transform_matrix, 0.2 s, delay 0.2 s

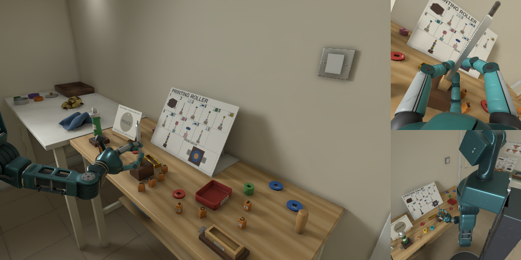R 440 -193 898, 97 -23 2, -23 -97 -1, 22, tips 0 -11 153, 20 11 152, -20 11 153. Base. Camera -165 -779 1351, 80 44 -41, 49 -87 2
matrix: -0.024 -0.228 0.973 0.440 -0.009 -0.974 -0.228 -0.193 1.000 -0.014 0.022 0.898; gripper: 0.022; thumb: 0.000 -0.011 0.153; index: 0.020 0.011 0.152; middle: -0.020 0.011 0.153
base: 0.000 0.000 0.000

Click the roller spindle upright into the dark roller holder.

matrix: -0.028 -0.225 0.974 0.438 -0.018 -0.974 -0.226 -0.191 0.999 -0.023 0.023 0.900; gripper: 0.026; thumb: 0.000 -0.014 0.153; index: 0.022 0.013 0.152; middle: -0.022 0.012 0.153
